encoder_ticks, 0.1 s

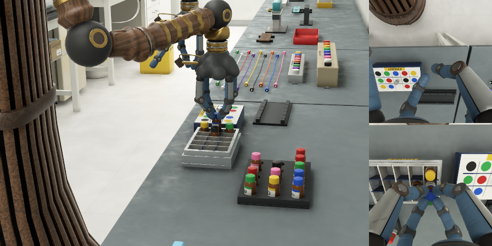R joints 38 22 -86 98 22 -99 10, 516 -3 103, 0 0 -100, 75 66 -1, 17, tips 0 -19 178, 19 0 178, 0 18 178, -17 0 178. L joints 71 80 -136 128 49 -63 22, 398 321 173, 1 0 -100, -65 76 0, 12, tips 0 16 179, 146 0 158, 0 -16 179, -146 0 158. Torso joints 666. Camera 676 -1697 625, -14 94 -31, 99 14 -2
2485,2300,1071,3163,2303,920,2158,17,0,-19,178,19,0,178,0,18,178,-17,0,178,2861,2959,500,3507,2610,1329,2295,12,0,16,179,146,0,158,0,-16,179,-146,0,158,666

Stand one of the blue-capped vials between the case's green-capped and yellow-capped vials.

2491,2291,1063,3135,2291,951,2147,2,0,-7,173,3,0,169,0,2,169,-1,0,169,2860,2959,500,3507,2610,1329,2295,12,0,16,178,146,0,158,0,-16,179,-146,0,158,666
